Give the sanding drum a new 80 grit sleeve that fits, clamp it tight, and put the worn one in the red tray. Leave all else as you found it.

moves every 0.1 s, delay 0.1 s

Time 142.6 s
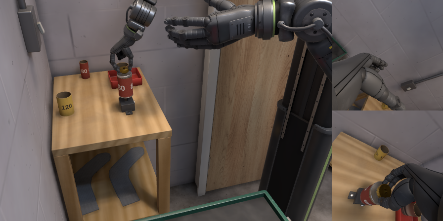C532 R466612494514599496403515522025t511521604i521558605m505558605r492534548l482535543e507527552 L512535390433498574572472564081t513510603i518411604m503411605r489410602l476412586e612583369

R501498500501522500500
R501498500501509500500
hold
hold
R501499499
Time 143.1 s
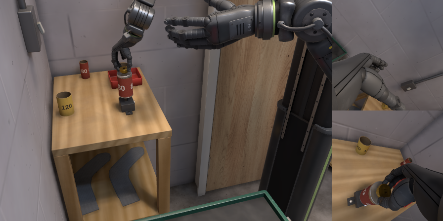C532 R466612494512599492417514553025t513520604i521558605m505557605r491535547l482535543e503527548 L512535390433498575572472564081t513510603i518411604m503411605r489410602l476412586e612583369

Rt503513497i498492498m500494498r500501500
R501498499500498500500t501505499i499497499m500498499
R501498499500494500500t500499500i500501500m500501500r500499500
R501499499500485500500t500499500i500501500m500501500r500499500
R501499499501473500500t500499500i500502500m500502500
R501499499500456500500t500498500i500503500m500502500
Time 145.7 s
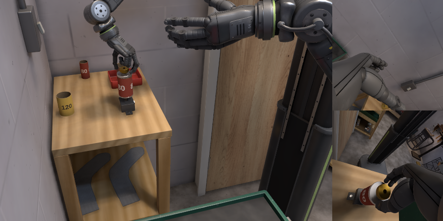C532 R466612494486599502598514483041t513512604i520566605m505566605r492534556l482533550e495527536 L512535390433498574572472564081t513510603i518411604m503411605r489410602l476412586e612583369

hold
hold
hold
R501500500500502501500t500504500i500497500m500497500
R501500500500503501500t500505500i500495500m500495500
R501499500500505500500t500505500
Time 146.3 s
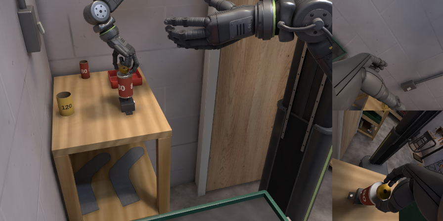C532 R466612494486599502598514485038t513514605i520565605m505565605r492534556l482533550e495527536 L512535390433498575572472564081t513510603i518411604m503411605r489410602l476412586e612583369

R502499500500509500500t500504500i500495500m500495500
R502499500499519500500t500504500i500495500m500495500
R501499499499531500500t500504500
R501499499500544500500t500502500i500499500m500499500
R501499499500554500500t502509498i500497499m500497499r500500498l500500499
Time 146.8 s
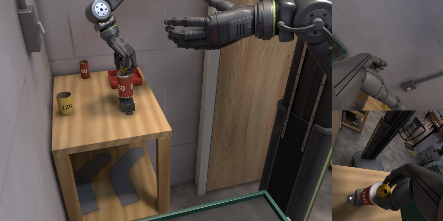C532 R466612494487599506590514459028t512518605i520559605m505559605r492534556l482533550e497527538 L512535390433498575572472564081t513510603i518411604m503411605r489410602l476412586e612583369

R500499499500560501500t502516496i499493498m500493497l501500498e516494526
R500499499499562501500t503518495i499492498m500492497r500500497
R500499499499563500500t503518495i499490498m500491497l501500498
R500499500499563500500r500500498l500500498
R501499500499562500500i498490498r500500498l500500498
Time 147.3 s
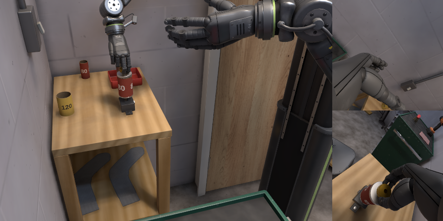C532 R465612494496599514525515404025t512520604i521558605m505558605r492533553l483533548e504525550 L512535390433498575572472564081t513510603i518411604m503411605r489410602l476412586e612583369

R501499500499561501500r500500498l500500498
R501499500499558501500
R501499500499556501500r500500498l500501498
R501499500499556501500
R501499500499557501500
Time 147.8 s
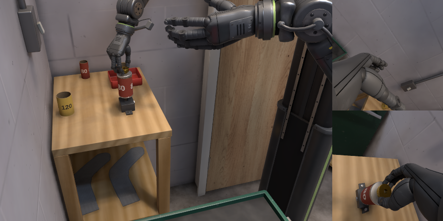C532 R465612494509599512442515420025t512521604i520558605m505558605r492533550l482534545e512524558 L512535390433498575572472564081t513510603i518411604m503411605r489410602l476412586e612583369

R501499500500560501500r500501498l500501499
R501499501500561501500
R501499501501563501500
R501499501501563501500
R501499500501559501500t504517495r500501499l500500499e477505475
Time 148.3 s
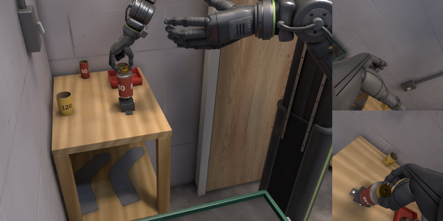C532 R466612494515599500401515495025t512521604i520558605m505558605r492534548l482535543e510525556 L512535390433498575572472564081t513510603i518411604m503411605r489410602l476412586e612583369

R501499500501552501500
R502499500501539501500
R502499500
R501499500501509500500
hold
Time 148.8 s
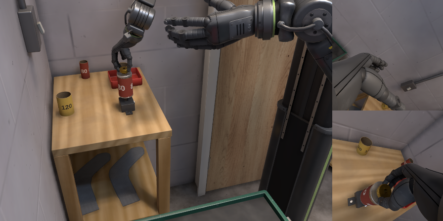C532 R466612494511599492416514553025t512520604i520558605m505558605r492535547l482535543e503527548 L511535390433498575572472564081t513510603i518411604m503411605r489410602l476412586e612583369

hold
hold
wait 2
R501499499500498500500t502509498i499495499m500496499
R501499499500495500500t500501500i500501500m500500501
R501499499500485500500t500499500m500501500
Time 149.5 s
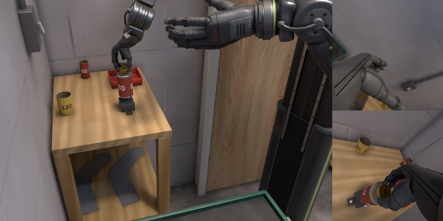C532 R465612494511599492416514553026t513520604i520558606m505558605r492535547l482535543e503527547 L512535390433498575572472564081t513510603i518411604m503411605r489410602l476412586e612583369

R501499499501473500500t500499500i500502500m500502500
R501499499500456500500t500498500i500502500m500502499
R502499499500441500500t500498500i500503500m500502500
R502499499500431500500t500494500i500506500m500506500r500499502l500499503
R502499500500428500500t500495500r500499505
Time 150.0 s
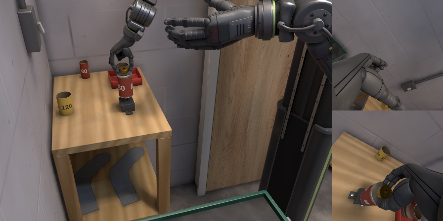C532 R466612494515599502402515489034t513515604i520563606m505562605r492535547l481534543e509526555 L512535390433498575572472564081t513510603i518411604m503411605r489410602l476412586e612583369

R502498499499433501500t500497500r500499504l501499505
R501498499499439501500
R500498499499443501500r500501503l500500501
R500498499499445501500r500500503l500500501e493498495
R501498498499445501500r500500503l500500501
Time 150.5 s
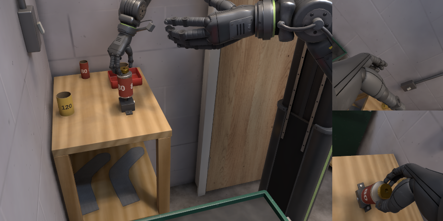C532 R466612494509599513443515419041t513512604i520566606m505566605r492534553l482533547e512524558 L512535390433498575572472564081t513510603i518411604m503411605r489410602l476412586e612583369

R502498498499442501500
R502498499499435500500r500500501l500500501
R503498498499430499500l500500501e476504473
R503498498499427499500
R503498498499426500500
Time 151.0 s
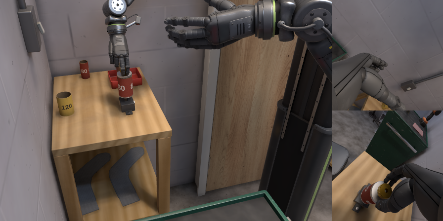C532 R465612494495599514530515406041t513512604i520566606m505566605r492534555l482533549e506525552 L512535390433498574572472564081t513510603i518411604m503411605r489410602l476412586e612583369

R503499500500426500500e475505464
R503499500500432500500l501499501
R502499501501443500500
R502499501501461500500
R502499501501479500500
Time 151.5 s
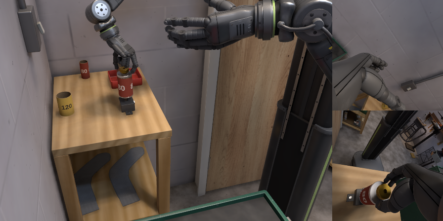C532 R466612494486599503595514473041t513512604i520566606m505566605r492534555l482532550e497527539 L512536390433498574572472564081t513510603i518411604m503411605r489410602l476412586e612583369

hold
R502499500501498500500
hold
hold
R501499500501501500500t500504500i500496500m500497500
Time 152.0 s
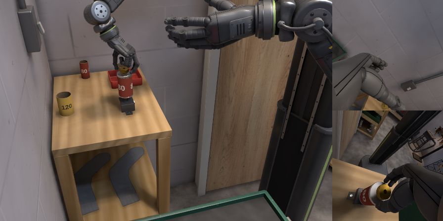C532 R466612494486599502598514485041t513512604i520566606m505566605r492534555l483532550e495527536 L512535390433498575572472564081t513510603i518411604m503411605r489410602l476412586e612583369

R501499500501502500500t500505500i500494500m500495500
R501499500501504500500t500505500
R501499500500508500500t500504500i500494500m500495500
R501499500500519501500t500504500m500495500
R501499500500531501500t500504500i500499500e506496511
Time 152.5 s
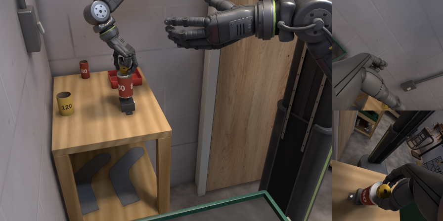C532 R466612494487599504596514475028t513518605i520559606m505559605r492534555l483532550e496527537 L512535390433498575572472564081t513510603i518411604m503411605r489410602l476412586e612583369

R501499499500544501500i499497499m500499499
R501499499499554500500t502510498i499493498m500496498r500500499l500500498
R501500499499560500500t502516495i499490497m500492497r500500497
R500499500499563501500t503518495i499490498
R500499500500563501500t503518495i498489498m500492498l501500498
